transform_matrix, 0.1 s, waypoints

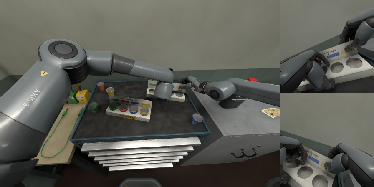R 605 -263 74, 37 41 -84, 92 -3 39, 0, tips 17 50 121, 25 66 124, 6 59 124, -13 56 120. L 583 -164 38, 23 -27 -93, -97 -6 -22, 26, tips 17 -16 123, 26 -75 124, 6 -43 73, -13 -40 65. Camera 130 0 465, 73 0 -69, 0 -100 0
right matrix: -0.136 0.920 0.368 0.605 0.913 -0.027 0.407 -0.263 0.385 0.391 -0.836 0.074; gripper: 0.000; thumb: 0.017 0.050 0.121; index: 0.025 0.066 0.124; middle: 0.006 0.059 0.124; ring: -0.013 0.056 0.120
left matrix: -0.008 -0.973 0.232 0.583 -0.960 -0.057 -0.273 -0.164 0.278 -0.225 -0.934 0.038; gripper: 0.026; thumb: 0.017 -0.016 0.123; index: 0.026 -0.075 0.124; middle: 0.006 -0.043 0.073; ring: -0.013 -0.040 0.065

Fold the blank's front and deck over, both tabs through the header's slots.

right matrix: -0.134 0.920 0.368 0.603 0.916 -0.027 0.401 -0.262 0.379 0.391 -0.839 0.068; thumb: 0.016 0.055 0.119; index: 0.024 0.058 0.122; middle: 0.006 0.051 0.120; ring: -0.014 0.056 0.120
left matrix: -0.006 -0.975 0.222 0.585 -0.961 -0.056 -0.271 -0.164 0.277 -0.214 -0.937 0.034; thumb: 0.017 -0.017 0.123; index: 0.026 -0.076 0.125; middle: 0.006 -0.044 0.073
